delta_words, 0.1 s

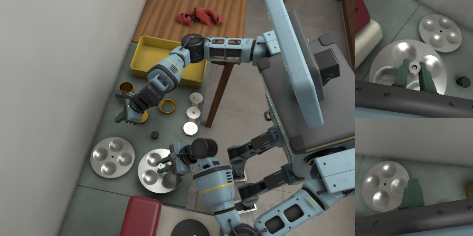R -174 985 538, -63 77 -9, -17 -2 99, 0. L 2 1007 350, -70 71 -9, -13 0 99, 21. Base. Camera 1107, 6 87 49, 100 -6 0

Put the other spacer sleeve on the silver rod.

R right 0 L down 3 close 11 B500500500
